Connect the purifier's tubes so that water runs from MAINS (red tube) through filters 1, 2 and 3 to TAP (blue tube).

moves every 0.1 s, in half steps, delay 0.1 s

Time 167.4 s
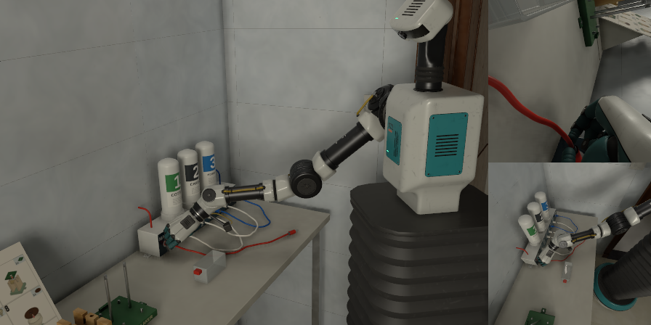C519 R433696617444576532450500413000t517536606i518557608m506544569r490541561l479540556e544634607

R504488499m500500503r500499503l500500502
R505478497m500500502r500500502l500500502
R509464496
R512452491
R516446490
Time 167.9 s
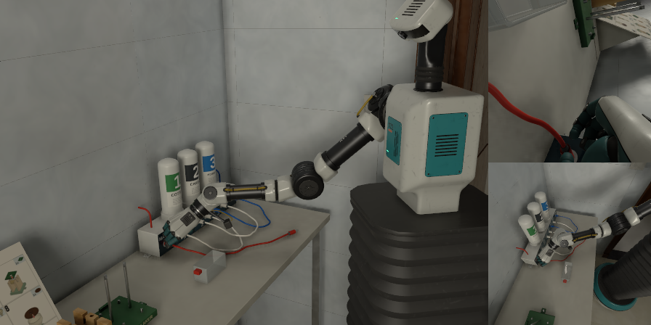C519 R433692617444576532450500413008t517530607i518564608m506544574r490540566l478539559e546636607

R518448490
R517460492
hold
hold
hold
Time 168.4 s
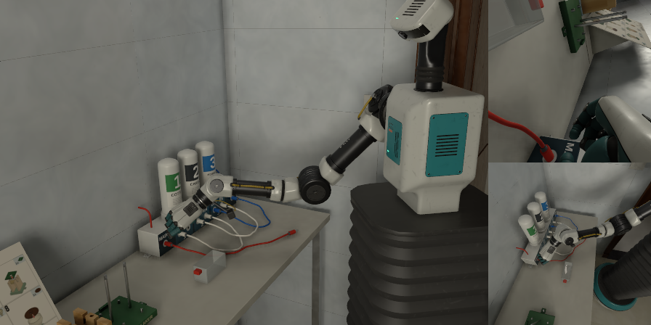C519 R436684616444576532450500413009t517530607i518564608m506544574r490540566l478539559e551640608

R501496498
hold
R508496500500504500500
R515496505500510500500
R530496514500520500500
R547494524500534502500
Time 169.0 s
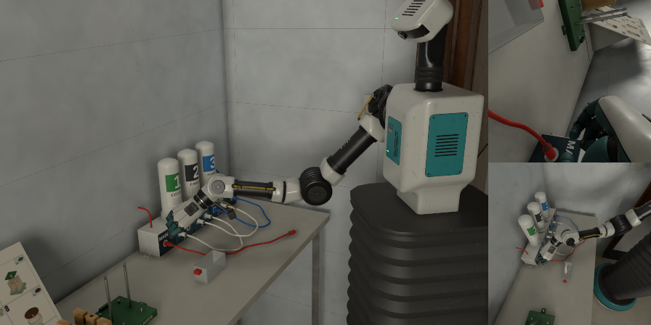C519 R438684617445576534447500415009t517530607i518564608m506544574r490540566l478539559e552641608

R561494533500546502500
R573492539502554501500
R575492542502558501500
R578492544502560501500
R576492544502562501500
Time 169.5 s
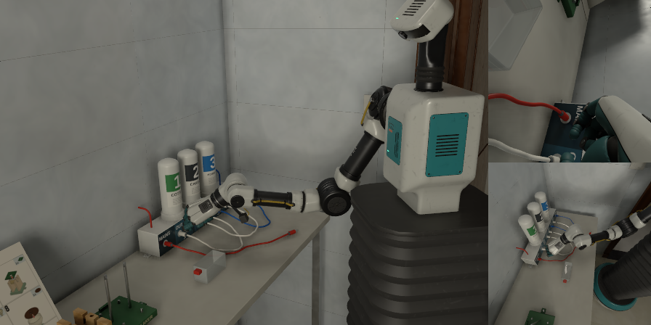C519 R453683626462576553419500442009t517530607i518564608m506544574r490540566l478539559e567650607

R576492544502562501500
R578492545504562501500
R582494543504560501500
R587494539504560499500
R596494533502560500500
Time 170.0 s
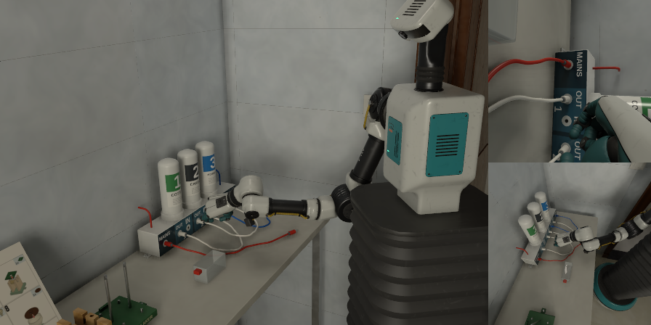C519 R472682637490574566401499486009t517530607i518564608m506544574r490540566l478539559e578655605

R605494527502560500500
R614494523501560498500
R618494520503558497500
R618494520503558497500
R618496520503558497500
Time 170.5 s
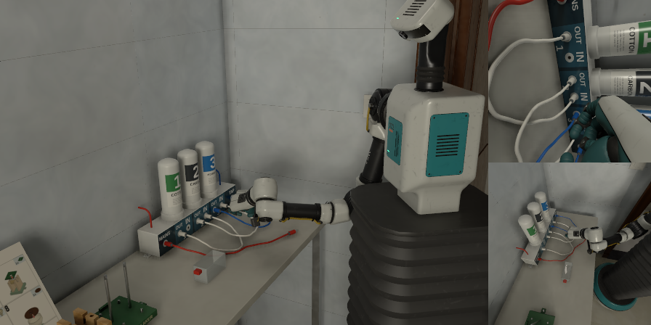C519 R498681643521574564405499532009t517530607i518564608m506544574r490540566l478539559e588658604

R618496520501560498500
R619496518501560496500
R617496518501560496500
R611504517501556496500
R596520515501548496500
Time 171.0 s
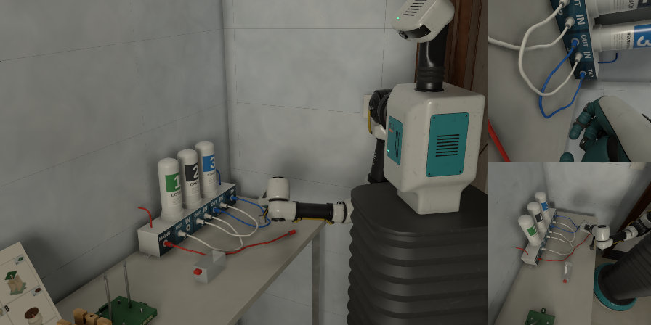C519 R527680647548573548430499572009t517530607i518564608m506544574r490540566l478539559e597659606

R568538509499534496500
R536550504
R510544500
R500526498
hold
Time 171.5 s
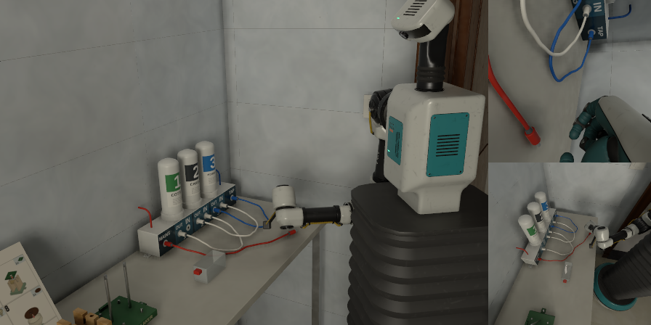C519 R539689648558572538445500584009t517530607i518564608m506544574r490540566l478539559e603658609

hold
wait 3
R498498499
R496498499
hold
hold
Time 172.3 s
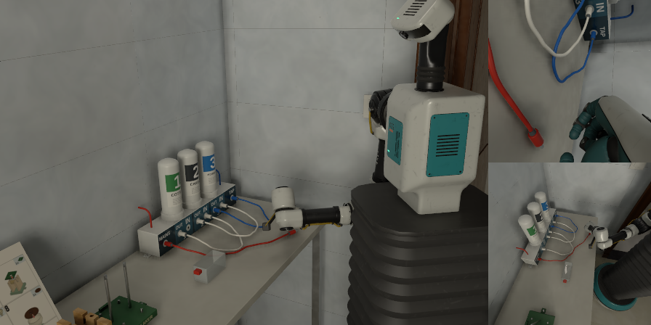C519 R538690648558572538445500584009t517530607i518564608m506544574r490540566l478539559e603658609

hold
R500514498502498500500
R498532499502494500500
R500546498500494500500
R498544499500494500500
R500540498
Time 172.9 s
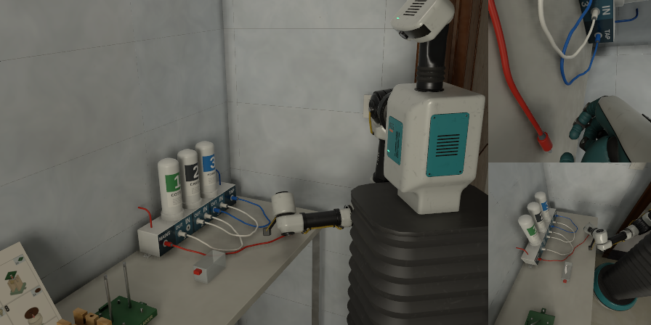C519 R538695648557572540443500582009t517530607i518564608m506544574r490540566l478539559e604659608

R500534498500498500500
R500526498
R500518498
hold
R500502498
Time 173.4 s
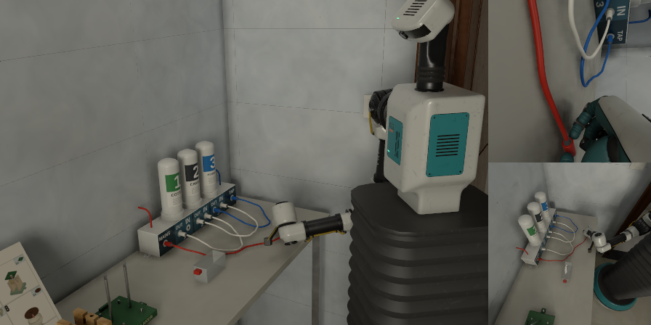C519 R538703648557572540442500581009t517530607i518564608m506544574r490540566l478539559e604659607

hold
hold
Rt501505500i501495500
R500502498
hold
Rt501498500i500499500
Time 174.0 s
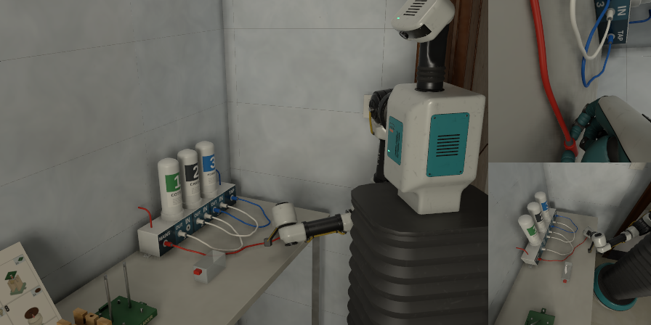C519 R537703649556572541442500581004t517534606i518561608m506544574r490540566l478539559e604659607

Rt501504497i501494497m500500498r500500499l501500499
Rt502510494i502489494m500500497r500500497l501500497
Rt502515492i503486492m500500497
Rt502514493m500500497r500500497l501500497
Rt502515493i503485493m500500497r500500497
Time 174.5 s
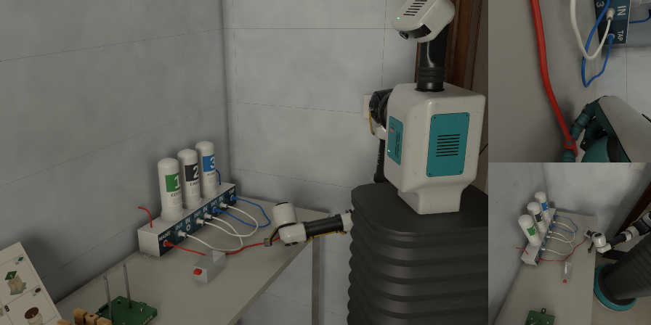C519 R537703649556572541442499581003t517534605i519560607m507544571r490540563l479540557e604659607

Ri502485492m500500497l500500498
Rt502515492m500500497r500500497l500500498
hold
Rm500500497r500501497l500501498
hold
Rm500500497r500501498l500501498
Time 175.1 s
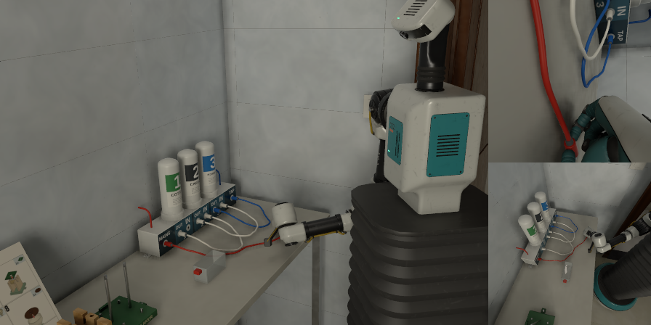C519 R537703648556572540442499581003t517534606i518560607m507544566r490541558l479540553e604659607

R502492500
R502478500503500495500
R500452498506500492500m500501499r499501499l500501499
R499428496509500488500t501511495i502489494
R495406497511498485500t501506497i502493496m500501499
R492392500514494480500r500501499
